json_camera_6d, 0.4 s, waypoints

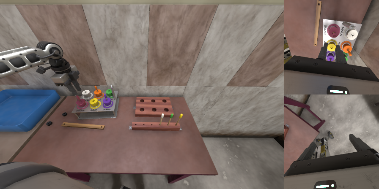R 449 194 216, 0 73 68, 81 40 -43, 110. L -354 -21 513, 2 73 69, 5 -69 73, 26. Base. Camera 1342, 0 -73 -68
{"right": {"position": [0.449, 0.194, 0.216], "rotation": [0.592, -0.550, 0.590, 0.806, 0.404, -0.432], "gripper": 0.110}, "left": {"position": [-0.354, -0.021, 0.513], "rotation": [-0.998, -0.025, 0.050, 0.054, -0.686, 0.725], "gripper": 0.026}, "base": [0.000, 0.000, 0.000]}

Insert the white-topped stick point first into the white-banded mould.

{"right": {"position": [0.449, 0.194, 0.216], "rotation": [0.592, -0.549, 0.590, 0.806, 0.404, -0.432], "gripper": 0.110}, "left": {"position": [-0.196, 0.011, 0.490], "rotation": [-0.998, -0.031, 0.048, 0.056, -0.678, 0.733], "gripper": 0.026}, "base": [0.000, 0.000, 0.000]}
